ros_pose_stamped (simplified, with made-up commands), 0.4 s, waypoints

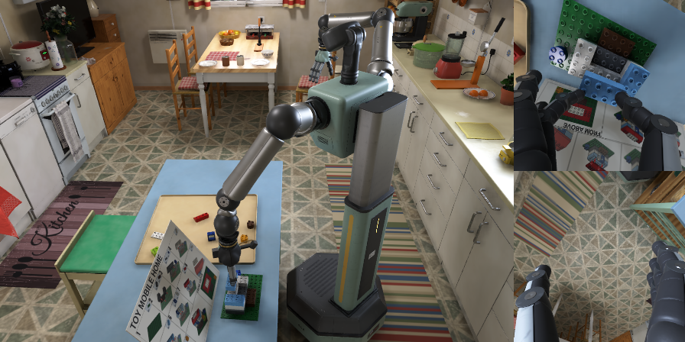R 528 -391 395, 0 0 -100, 0 100 0, 126, tips 0 -75 145, 23 74 147, 0 74 147, -23 74 147. L -53 708 122, 0 1 -100, -89 45 1, 39, tips 0 30 145, 23 -79 145, 0 -27 147, -23 -78 145. Base. Camera -769 1164 1112, 64 -52 -56, -65 -76 -3
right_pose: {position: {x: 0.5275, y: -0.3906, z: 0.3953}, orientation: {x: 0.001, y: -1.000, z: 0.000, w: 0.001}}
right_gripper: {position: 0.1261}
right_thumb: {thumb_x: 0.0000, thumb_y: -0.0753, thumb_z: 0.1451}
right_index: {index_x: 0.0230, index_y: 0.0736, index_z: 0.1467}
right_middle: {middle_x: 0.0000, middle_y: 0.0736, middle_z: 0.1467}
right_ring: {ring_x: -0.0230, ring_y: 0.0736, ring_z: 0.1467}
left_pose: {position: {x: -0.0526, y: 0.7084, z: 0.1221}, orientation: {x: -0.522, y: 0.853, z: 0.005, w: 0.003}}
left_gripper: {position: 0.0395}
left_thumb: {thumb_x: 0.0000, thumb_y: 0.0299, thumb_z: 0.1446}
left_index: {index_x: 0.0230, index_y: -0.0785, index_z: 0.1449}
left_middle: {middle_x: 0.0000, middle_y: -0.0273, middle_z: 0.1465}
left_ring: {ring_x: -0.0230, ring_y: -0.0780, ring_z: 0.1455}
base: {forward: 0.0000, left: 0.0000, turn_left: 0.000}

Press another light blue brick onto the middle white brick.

right_pose: {position: {x: 0.5275, y: -0.3906, z: 0.3962}, orientation: {x: 0.001, y: -1.000, z: -0.002, w: 0.000}}
left_pose: {position: {x: -0.0541, y: 0.7097, z: 0.1041}, orientation: {x: -0.522, y: 0.853, z: 0.005, w: 0.002}}
left_gripper: {position: 0.0248}
left_thumb: {thumb_x: 0.0000, thumb_y: 0.0196, thumb_z: 0.1419}
left_index: {index_x: 0.0230, index_y: -0.0790, index_z: 0.1445}
left_middle: {middle_x: 0.0000, middle_y: -0.0111, middle_z: 0.1421}
left_ring: {ring_x: -0.0230, ring_y: -0.0783, ring_z: 0.1450}
base: {forward: 0.0000, left: -0.0002, turn_left: 0.000}
